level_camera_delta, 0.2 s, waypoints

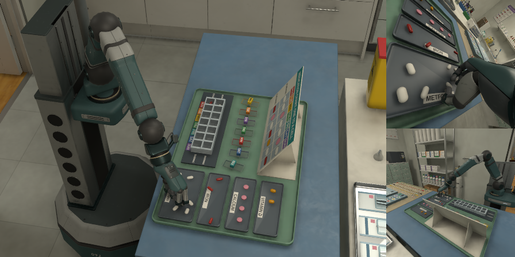R -99 1270 970, -11 99 -10, 62 -2 -79, 9, tips 17 30 106, 17 65 108, 6 43 74. Base. Camera 1275, -2 70 71, 100 3 0

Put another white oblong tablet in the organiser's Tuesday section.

R500501500500500500494t500504500i500495500m500500500 B500500500
